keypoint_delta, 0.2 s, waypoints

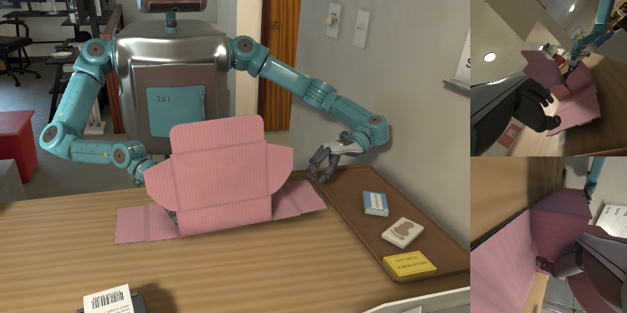R -135 567 725, 19 60 -78, 98 -11 16, 0, tips 17 46 123, 23 57 124, 4 57 125. L 228 512 847, -48 82 -32, 69 57 45, 31, tips 15 -25 124, 21 -70 125, 4 -71 125. Base. Camera 593, 1 47 88, 100 -1 0

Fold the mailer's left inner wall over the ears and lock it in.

R498507502502496496502496496t502529483i497482491m501488494 L512513502494498497490488494t500503501i500497500m500499500
